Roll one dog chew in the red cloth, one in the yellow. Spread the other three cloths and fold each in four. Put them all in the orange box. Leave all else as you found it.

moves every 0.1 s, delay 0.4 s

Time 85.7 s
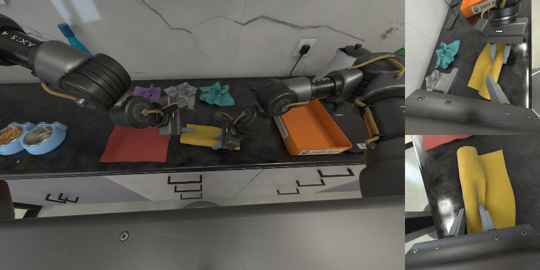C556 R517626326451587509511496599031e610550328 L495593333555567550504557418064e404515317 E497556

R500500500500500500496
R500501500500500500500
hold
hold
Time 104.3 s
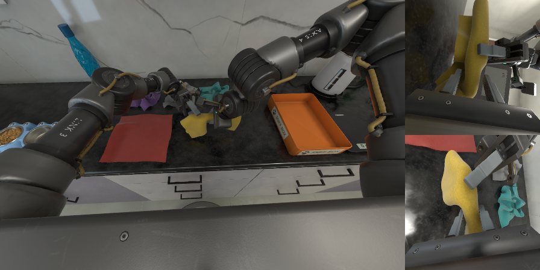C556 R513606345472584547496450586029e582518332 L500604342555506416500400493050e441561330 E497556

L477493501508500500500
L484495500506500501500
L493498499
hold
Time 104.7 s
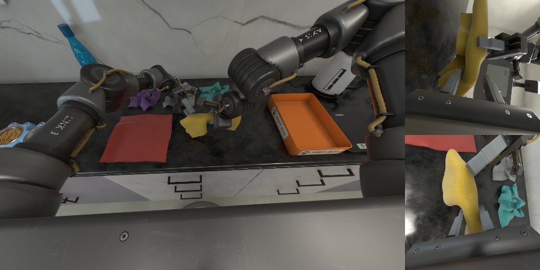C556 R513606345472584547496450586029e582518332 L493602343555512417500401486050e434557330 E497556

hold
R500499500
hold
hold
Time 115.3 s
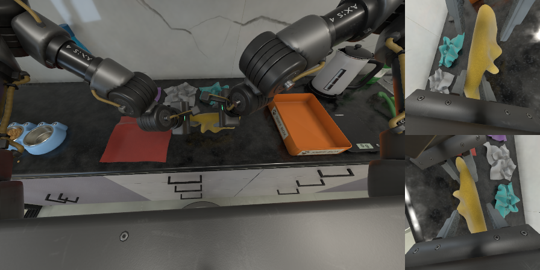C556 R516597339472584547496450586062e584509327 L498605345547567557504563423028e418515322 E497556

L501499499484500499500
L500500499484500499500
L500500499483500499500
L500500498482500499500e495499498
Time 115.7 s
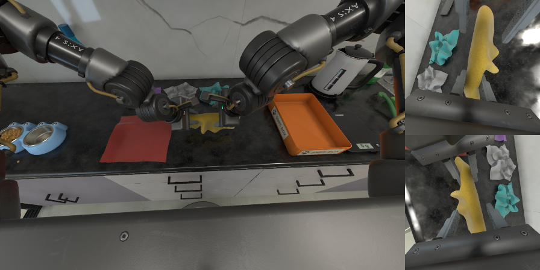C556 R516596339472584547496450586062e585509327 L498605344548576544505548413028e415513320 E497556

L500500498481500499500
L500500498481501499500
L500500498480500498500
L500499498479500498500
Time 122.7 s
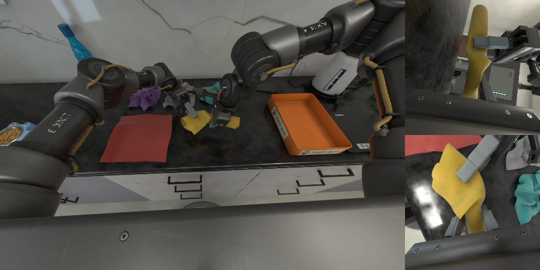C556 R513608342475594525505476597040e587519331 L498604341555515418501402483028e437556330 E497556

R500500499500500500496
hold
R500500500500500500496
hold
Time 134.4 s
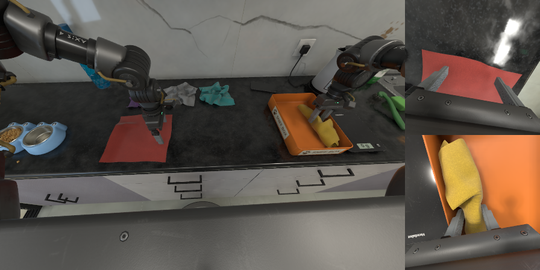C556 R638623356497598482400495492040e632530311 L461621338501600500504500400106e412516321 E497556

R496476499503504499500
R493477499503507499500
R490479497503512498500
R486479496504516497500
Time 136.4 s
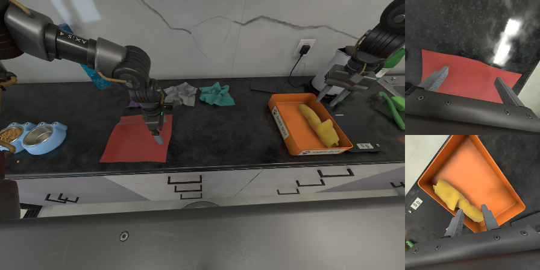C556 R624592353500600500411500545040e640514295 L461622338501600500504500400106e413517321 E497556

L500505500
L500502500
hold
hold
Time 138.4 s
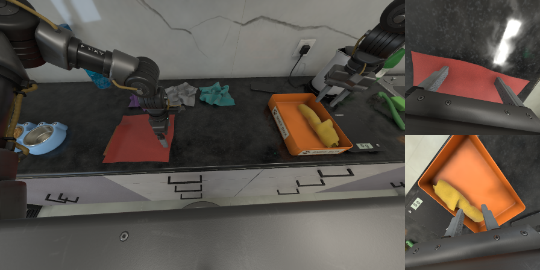C556 R624592353500600500411501545040e640514295 L465628338500600500505500400106e418522324 E497556

L529502502
L530502502
L532502503
L533502503
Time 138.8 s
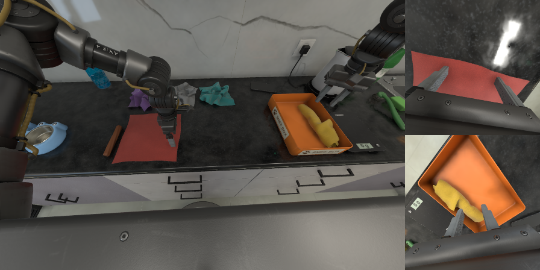C556 R624592353501600500411501545040e640514295 L474628339499600500505500400106e426523326 E497556

L534502503
L534502502
L533503502
L534503502
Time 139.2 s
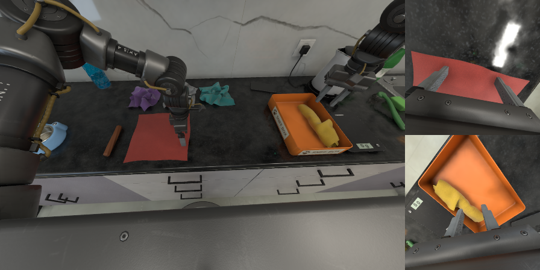C556 R624592353501600500411501545040e640514295 L486628340499600500505500400106e436525328 E497556

L533503502
L533502503
L532502503
L531503502
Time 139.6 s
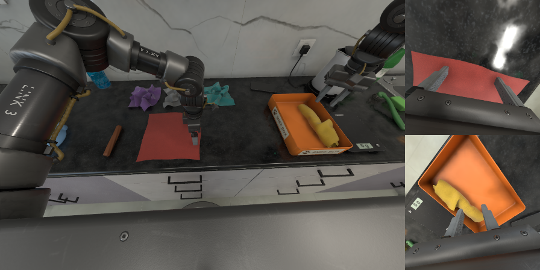C556 R624592353501600500411501545040e640514295 L498628341499600500505500400106e448527328 E497556

L529503502
L527503501
L524502502
L522502502
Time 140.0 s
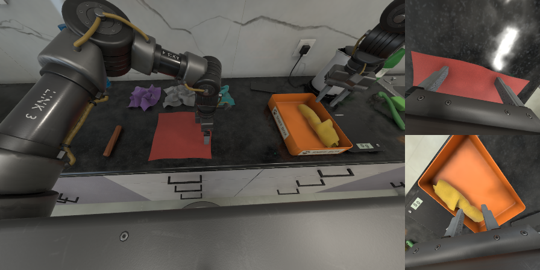C556 R624592353501600500411501545040e640514295 L510628342499600500505500400106e459529326 E497556

L519503502
L515503501
L512502500
L508502500
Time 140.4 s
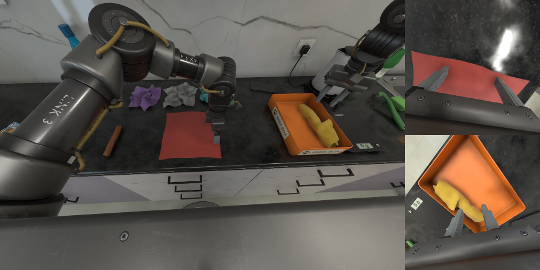C556 R624592353501600500411501545040e640514295 L520628343499600500505500400106e468531324 E497556

hold
hold
hold
L498495500500499500497
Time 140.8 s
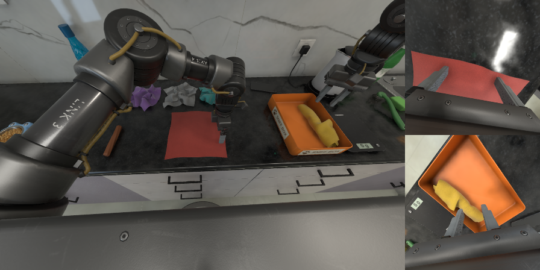C556 R624592353501600500411501545040e640514295 L525628343499600500505500400106e473532323 E497556

L496489499500498500496
L494482499500497499500
L492479498500497499496
L490480498500496500500
L489483498500496500496
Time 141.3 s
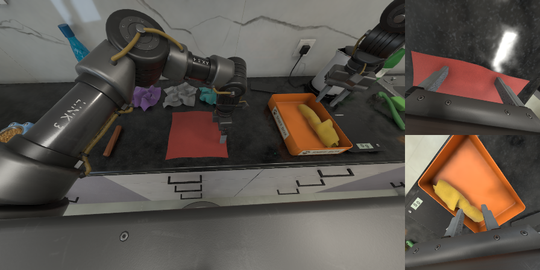C556 R624592353500600500411500545040e640514295 L524627343499600500506500400103e472531323 E497556

L486487498500495500500
L481490497500494500496
L473492497500491500500
L467493496499490500496
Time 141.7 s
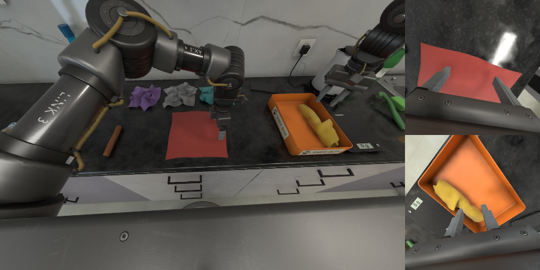C556 R624592353500600500411500545040e640514295 L521620342500600500511500401094e467526323 E497556

L461493496499488500500e463491504
L457493496500486500496
L452493496500484500500
L448494495500483500496
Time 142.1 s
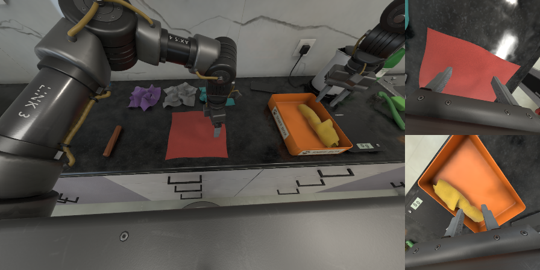C556 R624592353500600500411500545040e640514295 L513616341500600501520500402086e456523325 E497556

L443494495499483500500
L441494495499482500496
L440494494499481500500e443495489
L439495494500481501496e444495486
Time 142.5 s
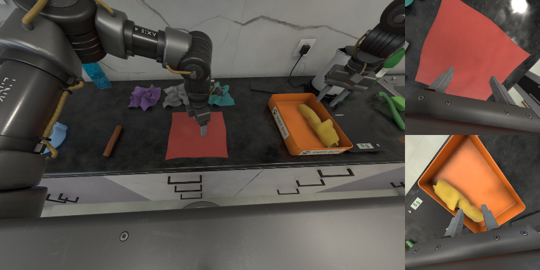C556 R624592353500600500411500545040e640514295 L496613340501600500539500408078e437520326 E497556

L439496494500481501500e443495482
L438496494500480501496
L440497494499480500500
L442496495499481500496e451500474
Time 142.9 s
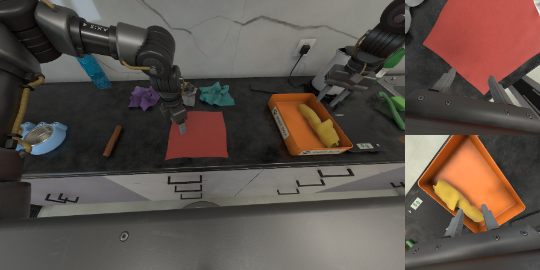C556 R624592353500600500411500545040e640514295 L473611338501600500560499420070e415519322 E497556

L445497495500481500500e459493472
L449497495500482501496e463491472
L453498495500483501500e466495473
L457499496500484500496
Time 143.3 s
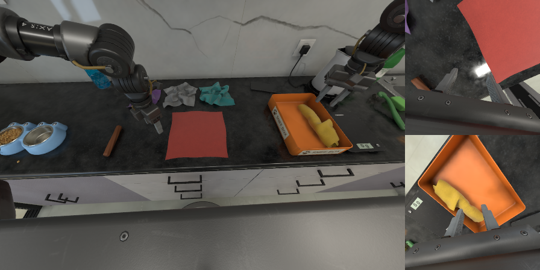C556 R624592353500600500411500545040e640514295 L449609335501600500579499439062e393519313 E497556

L462500496500485500500
L468500497500486500496
L473503497499487501500
L478506497500489501500
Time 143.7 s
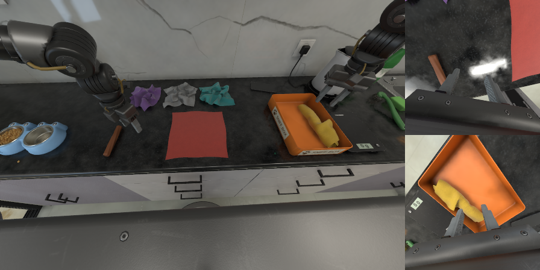C556 R624592353500600500411500545040e640514295 L429609334500600500592500460054e379518302 E497556

L480512497500489500500
L480516497500489500497
L481519497500490500500
L484519498500491500500
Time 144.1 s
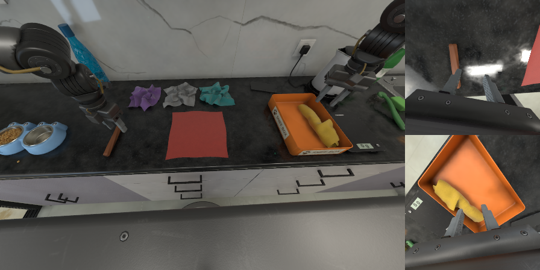C556 R624592353500600500411500545040e640514295 L418609332500600500597500478050e372520296 E497556

L488517498500492500500e494509496
L491514499500494500500
L494508499500496501500
hold
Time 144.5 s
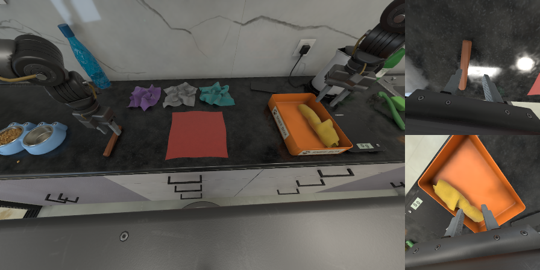C556 R624592353500600500411501545040e640514295 L410615331500600500600500491047e367525293 E497556

hold
hold
L499505500500501500497
L498510499
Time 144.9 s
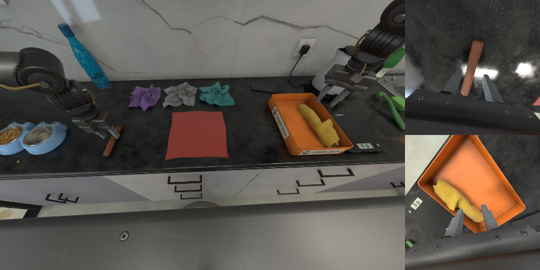C556 R624592353500600500411500545040e640514295 L407620331500600500600500499047e366527292 E497556

L497515499501501499500
L497516499501501499500
L497514499
L497510499
L499506500
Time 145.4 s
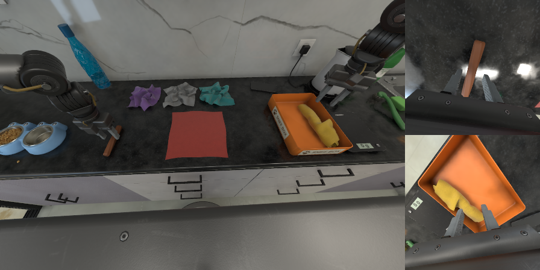C556 R624592353500600500411500545040e640514295 L406622331500600500600500498044e365529293 E497556

L500502500500500500497
L500500500
L500499500500500500493
L500500500500500500493
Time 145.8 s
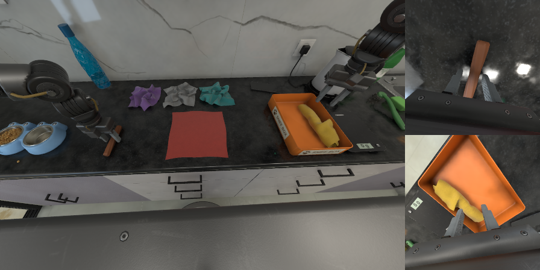C556 R624592353500600500411501545040e640514295 L405627330501600500600499498044e365532292 E497556

L500500500500500500493
L500500500500500500493
L500500500500500500493
hold
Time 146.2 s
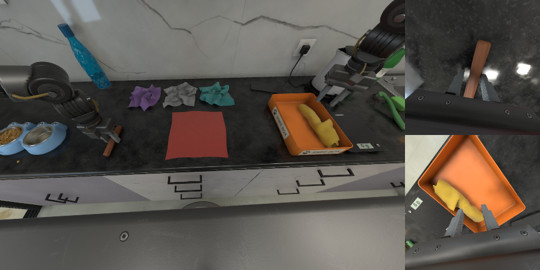C556 R624592353500600500411501545040e640514295 L405628330501600500600499498034e365532293 E497556

L500500500500500500493
hold
hold
hold
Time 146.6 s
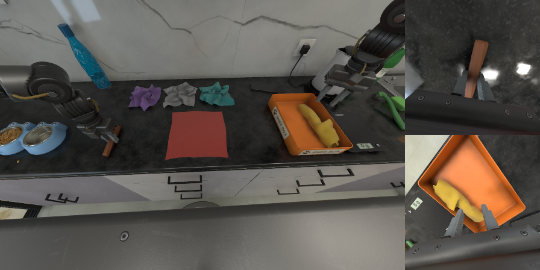C556 R624592353500600500411501545040e640514295 L405628330501600500600499498023e365532293 E497556

L500500500500500500493
L500500500500500500504
hold
L500500500500500500504
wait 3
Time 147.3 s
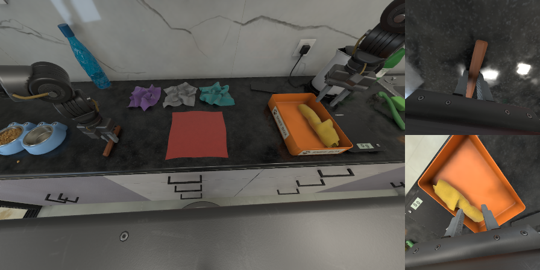C556 R624592353500600500411501545040e640514295 L405628330501600500600499498020e365532293 E497556

hold
R495500498500503500500 L501494499500502500500
R489499497500506500500e499496499 L503489499500503501500
R484498496500508501500e498495499 L505484499500504501500
R483497495500509501500 L507484499500505500500
R481498494500510500500 L507485499500506500500
R480498494500510500500 L508488499500506500500
R478500494500509500500 L511493498500507500500e508491506
R478501493500509500497 L515496499500509500500
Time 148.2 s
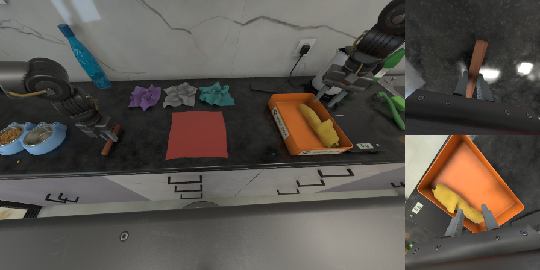C556 R619592352500600500415500552040e639513295 L406624330500600500600500494020e366529293 E497556

R476503492500509500497e495493502 L521497500500511500500
R476504491500510501500e494492502 L526498499500513500500
R474505490500510501500e493493503 L531499499500515500500
R472505489500510501500 L535499499500516500500
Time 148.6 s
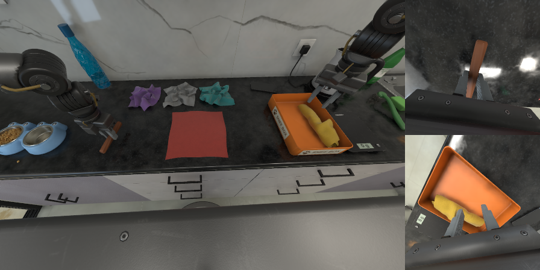C556 R612591349500600500422500563040e638512296 L410620330500600500599500485020e368526294 E497556

R471507489500510500500 L539499499500517500500
R471508489500510500500 L542498500500519500500
R470509488500510500500 L545499500500520500500
R469509487500510501497 L548499500499521499500e539494526
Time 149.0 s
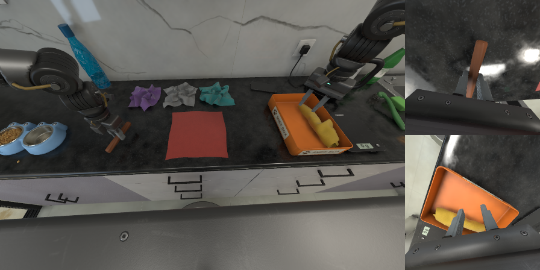C556 R602593346500600500431500573037e636509297 L420619330500600501594501467020e375524301 E497556

R469509486500511501497 L549499499500521499500
R469510486500511500500 L550498500500521500500
R469511486500510500500 L550499500500521500500
R469511486499509501500e482499516 L549499500500521500500
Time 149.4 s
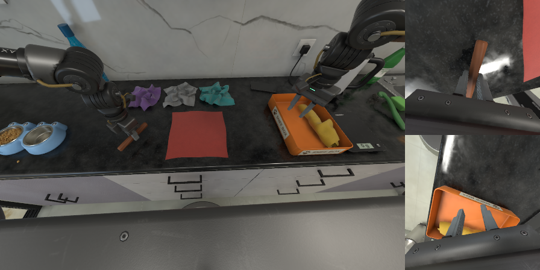C556 R590596341500600501442500581037e633510301 L437619329499600501583501444020e388523311 E497556

R470511487499510501500e482499515 L548500500500521499500
R470511486500510500500e481498516 L547499500500520500500
R471511486500509500500 L544499500500519500500
R472511487500508500500 L541499500500518500500
